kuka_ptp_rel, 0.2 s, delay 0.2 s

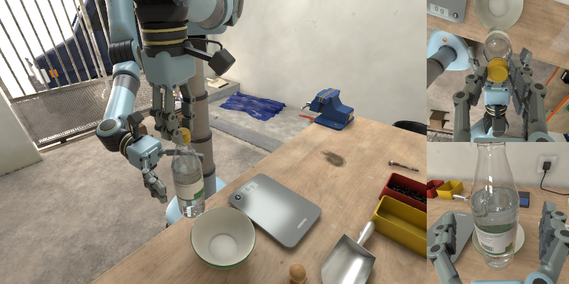R joints 34 -10 38 84 -51 74, 638 65 208, 49 86 -14, 87 -50 0, 104. L joints 63 -17 39 -8 -103 -106, 635 65 316, 0 0 -100, 87 -50 0, 30. Torso joints 704. Camera 970 151 520, -83 -6 -56, -5 100 -4

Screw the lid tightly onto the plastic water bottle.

R: PTP_REL {A1 -4.77, A2 2.94, A3 8.90, A4 -0.45, A5 -2.68, A6 4.60}
L: PTP_REL {A1 -1.46, A2 1.62, A3 3.14, A4 0.25, A5 -0.95, A6 2.04}
L: GRIP(17.7)
